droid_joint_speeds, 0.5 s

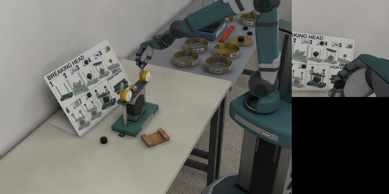R joints 62 -1 122 12 45, 332 -441 248, 51 -7 -86, -12 -99 1, 18, tips 19 31 124, 22 60 125, 4 67 125. Torso joints 546. Base. Camera 1176 681 1013, -51 -66 -56, -77 63 -5

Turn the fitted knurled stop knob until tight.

[-0.01, 0.01, -0.01, 0.00, 0.00, 0.47, -0.006, -0.052, 0.004, -0.001, 0.051, 0.003, 0.000, 0.028, 0.002, 0.000, -0.001, 0.000, -0.004]
